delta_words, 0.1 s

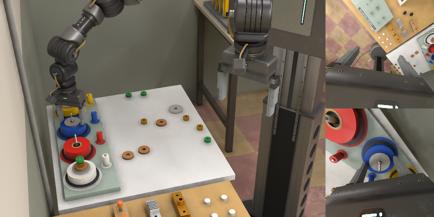R -357 968 1429, 0 100 0, -96 0 28, 74. L 173 573 903, 0 100 0, -80 0 60, 110. Base. Camera 1041, -1 54 84, 100 3 0

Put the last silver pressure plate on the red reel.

R right 1 up 35 L right 0 B500500500
